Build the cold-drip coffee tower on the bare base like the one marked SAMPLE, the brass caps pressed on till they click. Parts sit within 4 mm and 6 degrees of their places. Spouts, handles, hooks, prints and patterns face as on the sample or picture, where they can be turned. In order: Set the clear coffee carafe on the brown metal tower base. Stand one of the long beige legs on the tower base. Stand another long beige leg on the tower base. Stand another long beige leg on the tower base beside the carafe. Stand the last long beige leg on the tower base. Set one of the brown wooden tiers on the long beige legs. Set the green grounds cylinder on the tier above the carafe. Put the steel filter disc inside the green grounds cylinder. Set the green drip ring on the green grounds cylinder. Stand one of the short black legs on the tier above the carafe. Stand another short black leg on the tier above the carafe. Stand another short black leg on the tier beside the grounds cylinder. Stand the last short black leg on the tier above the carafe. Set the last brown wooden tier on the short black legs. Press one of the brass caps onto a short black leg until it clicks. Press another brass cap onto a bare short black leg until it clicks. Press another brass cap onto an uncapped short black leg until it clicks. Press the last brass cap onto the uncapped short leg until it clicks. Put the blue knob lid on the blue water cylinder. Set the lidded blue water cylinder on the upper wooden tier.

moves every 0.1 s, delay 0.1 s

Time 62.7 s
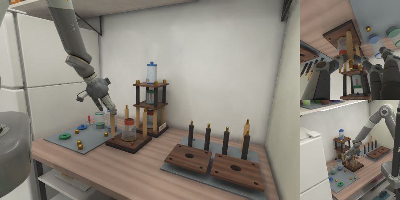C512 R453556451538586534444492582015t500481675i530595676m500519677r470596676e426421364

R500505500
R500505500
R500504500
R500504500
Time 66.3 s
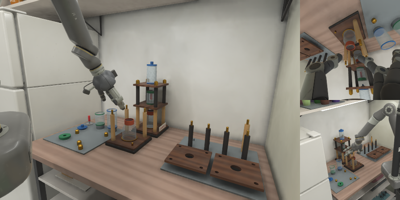C512 R465545447539586534445492583046t500465675i530622659m500534678r470623658e427417354

R549494483500502499500
R549498483
R549499482500502499500i500505496
R550500481i500505496
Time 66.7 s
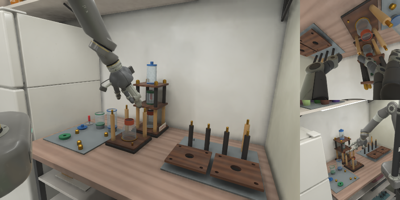C512 R486542439540585533446493584046t500465675i530620661m500534678r470624657e432416348

R550500483500502500500
R550500485500502499500
R550501486500502499500
R550500488
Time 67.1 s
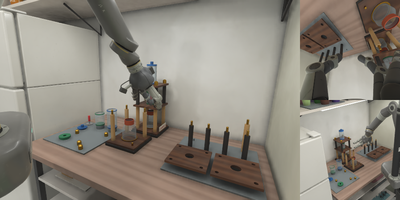C512 R508542430541585532448493585046t500465675i530624657m500534678r470624657e440417346

R552500490500502499500
R552500493500502499500
R551501496500502499500
R553500498501502499500
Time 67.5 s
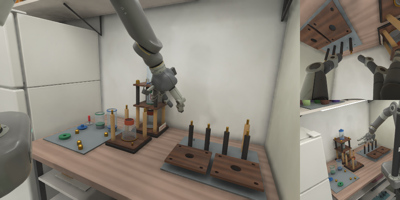C512 R530542425543585531450494587046t500465675i530625657m500534678r470624657e453421345

R553500501501502499500
R552500503
R551501506500501499500
R551500507500502499500
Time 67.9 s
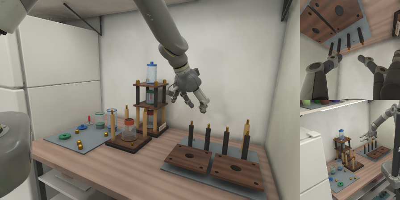C512 R554543425544585530453494588046t500465675i530625657m500534678r470624657e467429344

R551500509
R551500510501501499500
R551501510501502499500
R551501510
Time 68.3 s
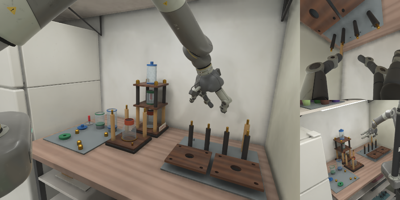C512 R577543428545585529455494589046t500465675i530625657m500534678r470624657e482442346

R549501511501501498500
R547501510
R541504509500501498500
R535507508
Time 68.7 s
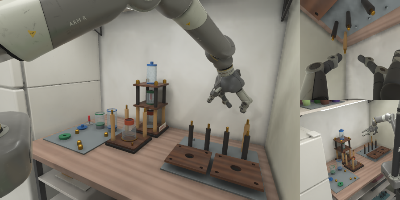C512 R599543432546584528456494590046t500465675i530625657m500534678r470624657e494460351

R530510508501501499500
R523513505501501499500
R515517503
R507513502
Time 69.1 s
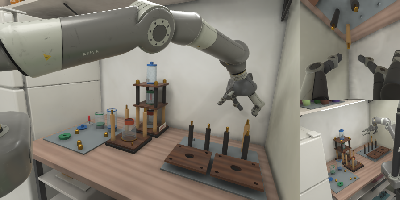C512 R612548434546584528458494590046t500465675i530625657m500534678r470624657e499479359

R503508501
hold
R500501500
hold
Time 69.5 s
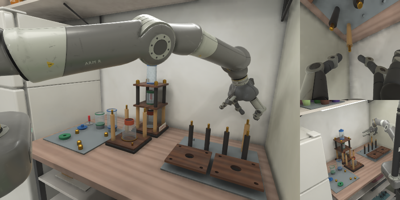C512 R614552434547584528458494590046t500465675i530625657m500534678r470624657e500485360

hold
R500508500t500504500m500496500
R499517500
R500525500t500504500m500496500
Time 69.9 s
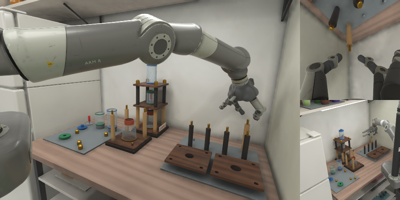C512 R614553434547584528458494590045t500465675i530625657m500534678r470624657e500485360

R500526499t500504500m500496500
R500523500t500504500m500496500
R500516500t500504501m500496501
R500508500t500504501m500496501
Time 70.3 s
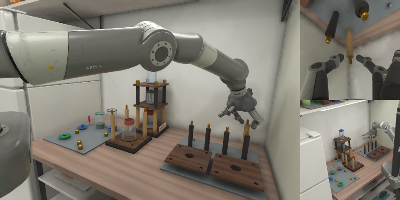C512 R614564434547584528458494590035t500470675i530625657m500528678r470624657e501489360

Rt500504500m500496500
R500500500t500505500m500494500
Rt500505500m500494500
Rt500505500m500495500
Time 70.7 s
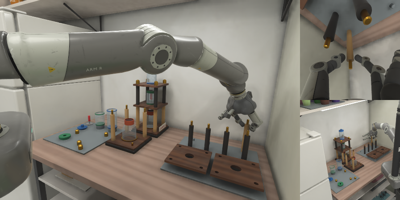C512 R614566434547584528458494590026t500474676i530625657m500523678r470624657e501490360

Rt500505500m500494500
Rt500505498i500499500m500492497
Rt500515494i500496503m500476489r500497503
Rt500525488i500493506m500462479r500493506
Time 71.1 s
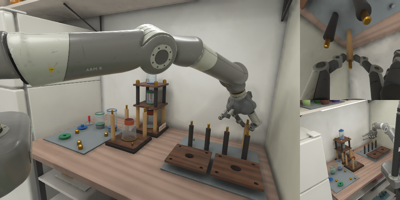C512 R614567434547584528458494590017t500478676i530623658m500519678r470624657e501490360

Rt500528486i500492506m500459476r500491508
Rt500528486i500492506m500459476r500492506
Rt500527487i500492506r500491506
R500498500i500492505r500494504
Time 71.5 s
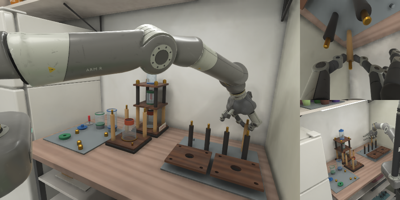C512 R614567434547584528458494590015t500480675i530615665m500518677r470613667e501490360

R500489500i500492505r500498501
R500478500i500492505
R499465499499497500500i500492505
R499455499499494500500i500492505
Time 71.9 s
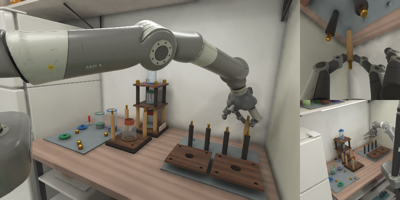C512 R614560434547584528457494590015t500480675i530605671m500518677r470603673e501488360

R497448499500491500500i500492504
R494447499500490500500
R486449499500489500500
R477453499500488500500
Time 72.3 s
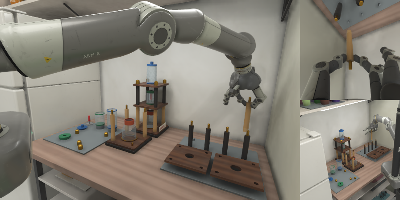C512 R612538434544583534445495583015t500480675i530596676m500518677r470602674e500479357

R468462499500488501500e492457472
R461473499500488501500e490458470
R455484499500487501500e487459468
R449493499500486501500e486464469
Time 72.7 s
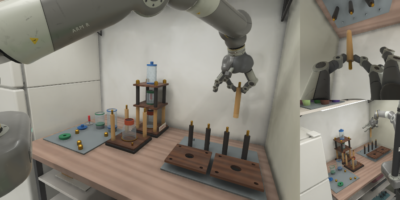C512 R597523434537583541431495572015t500480675i530596676m500518677r470602674e496460346

R447501499500486501500
R447507499500485501500
R446509499500484501500
R446510499500485501500
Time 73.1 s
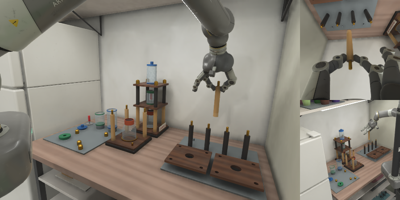C512 R574523435527584548416496555015t500480675i530596676m500518677r470602674e489445333

R446511499500485501500
R447511500500484501500
R447510500500484501500
R447510499500484501500
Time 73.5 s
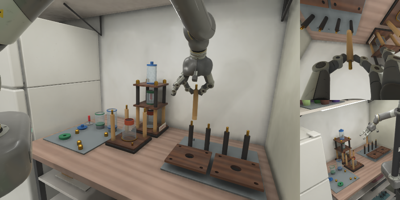C512 R550528435515584553406496534015t500480675i530596676m500518677r470602674e484439324

R446510499500485501500
R447510500500485501500
R447510500500485501500
R448510500500486501500
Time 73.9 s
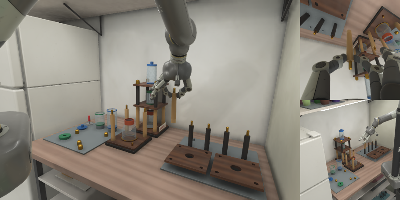C512 R525532436503584555401496511015t500480675i530596676m500518677r470602674e482436317

R447511500500486501500
R447512500499487501500
R449515500499488501500
R450518500500488501500
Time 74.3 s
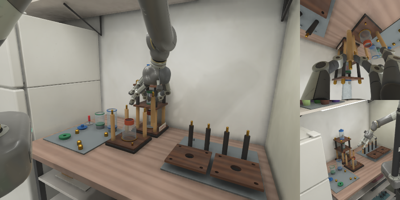C512 R502537436492584554400496491015t500480675i530596676m500518677r470602674e481435315

R454524499500489501500
R461528499500490500500
R474527500500493500500
R487524500500496501500
